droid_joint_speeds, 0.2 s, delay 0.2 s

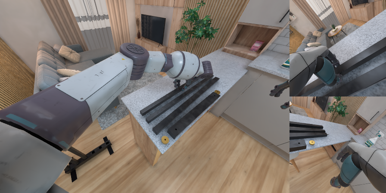R joints 90 70 -56 88 70 -62 17, 802 -550 999, 0 0 -100, 100 0 0, 75, tips 22 10 153, 30 105 155, 6 106 155. L joints 115 3 -107 60 -116 92 -62, 891 -43 864, -2 0 -100, -53 -85 1, 23, tips 22 -34 153, 31 -77 154, 6 -78 155. Torso joints 438. Base. Head 20 46. Camera 212 26 1393, 65 24 -72, 34 -94 0

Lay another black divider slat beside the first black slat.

[0.00, -0.01, 0.00, -0.02, 0.00, 0.00, -0.01, 0.37, 0.000, 0.000, 0.000, 0.000, 0.000, 0.000, 0.000, 0.000, 0.000, -0.01, 0.00, 0.00, -0.02, 0.00, -0.02, -0.01, 0.93, 0.000, 0.000, 0.000, 0.000, 0.000, 0.000, 0.000, 0.000, 0.000, 0.000, 0.000, 0.000, 0.00, 0.00, 0.00]
